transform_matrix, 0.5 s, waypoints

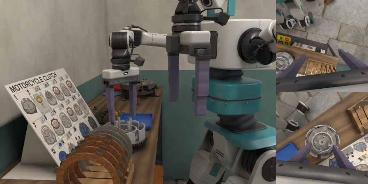R 469 32 932, 0 0 -100, 90 44 0, 83. L 383 350 1044, 0 0 -100, 0 100 0, 128. Base. Camera 657 900 1196, -27 -94 -20, -96 28 -2
right matrix: -0.436 0.900 -0.004 0.469 0.900 0.436 0.001 0.032 0.002 -0.003 -1.000 0.932; gripper: 0.083
left matrix: -1.000 -0.001 0.000 0.383 -0.001 1.000 0.000 0.350 0.000 0.000 -1.000 1.044; gripper: 0.128
base: 0.000 0.000 0.000

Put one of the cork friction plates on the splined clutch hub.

right matrix: -0.852 0.524 0.002 0.491 0.524 0.852 -0.004 -0.038 -0.004 -0.003 -1.000 1.014; gripper: 0.026
